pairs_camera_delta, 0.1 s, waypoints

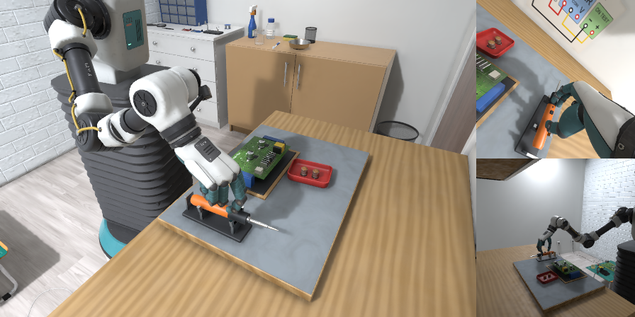R -34 79 559, -1 81 59, 87 30 -40, 38, tips 15 21 125, 24 75 125, 6 73 125, -10 40 66, -21 39 60. Base. Camera 475, -1 -82 -58

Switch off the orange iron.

position x=-3 y=+1 z=+2 rotation rx=+0.1 ry=+0.1 rz=+0.4 grip=-1 thumb thumb_x=+0 thumb_y=+0 thumb_z=+0 index index_x=+0 index_y=-3 index_z=+0 middle middle_x=-1 middle_y=+1 middle_z=+0 ring ring_x=+0 ring_y=+0 ring_z=+0 little little_x=+0 little_y=+0 little_z=+0 | base forward=+0 left=+0 turn_left=+0.0
